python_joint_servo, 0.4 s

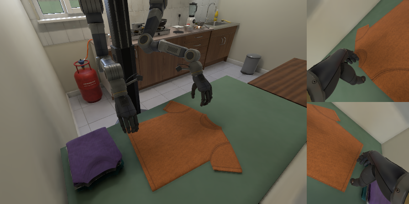R joints 15 18 -7 82 3 -63 -1, 556 -275 892, -1 0 -100, 99 -12 -1, 62, tips 15 9 125, 21 88 125, 4 85 125, -12 86 122, -28 88 109. L joints -49 47 77 68 -28 -51 -31, 603 104 890, -1 0 -100, -99 13 1, 60, tips 15 -10 125, 21 -85 126, 4 -86 125, -12 -86 121, -27 -88 109. Torso joints 701. Base. Camera 983 -431 1354, -66 43 -61, 56 83 -2
right.servo_j([0.270, 0.316, -0.123, 1.429, 0.050, -1.100, -0.024])
right.gripper.move(0.062)
right.move_thumb(0.015, 0.009, 0.125)
right.move_index(0.021, 0.088, 0.125)
right.move_middle(0.004, 0.085, 0.125)
right.move_ring(-0.012, 0.086, 0.122)
right.move_little(-0.028, 0.088, 0.109)
left.servo_j([-0.854, 0.823, 1.346, 1.195, -0.484, -0.898, -0.543])
left.gripper.move(0.060)
left.move_thumb(0.015, -0.010, 0.125)
left.move_index(0.021, -0.085, 0.126)
left.move_middle(0.004, -0.086, 0.125)
left.move_ring(-0.012, -0.086, 0.121)
left.move_little(-0.027, -0.088, 0.109)
torso.move(0.701)
base.move(0.000, 0.000, 0.000)

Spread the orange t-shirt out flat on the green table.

right.servo_j([0.276, 0.306, -0.120, 1.310, 0.057, -0.969, -0.042])
right.gripper.move(0.058)
right.move_thumb(0.015, 0.010, 0.125)
right.move_index(0.021, 0.084, 0.125)
right.move_ring(-0.012, 0.085, 0.122)
right.move_little(-0.027, 0.087, 0.109)
left.servo_j([-0.811, 0.792, 1.345, 1.065, -0.472, -0.780, -0.529])
left.gripper.move(0.059)
left.move_thumb(0.015, -0.009, 0.125)
left.move_index(0.021, -0.084, 0.126)
left.move_middle(0.004, -0.084, 0.125)
left.move_ring(-0.012, -0.085, 0.122)
